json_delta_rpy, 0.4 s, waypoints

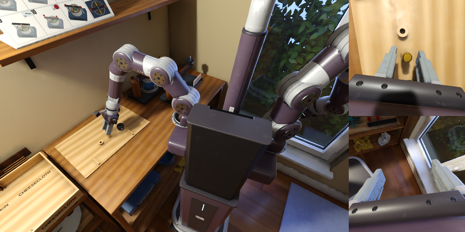R 297 -279 252, 56 38 -73, 80 -46 38, 94. L -42 634 75, -40 25 -88, 51 86 1, 40. Base. Camera -496 14 848, 65 27 -71, 37 -93 -2

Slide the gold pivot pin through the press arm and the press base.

{"left": {"position": {"x": -0.6, "y": -0.1, "z": 0.0}, "grip": 0.00}, "base": {"forward": 0.1, "left": 0.2, "turn_left": 0.0}}
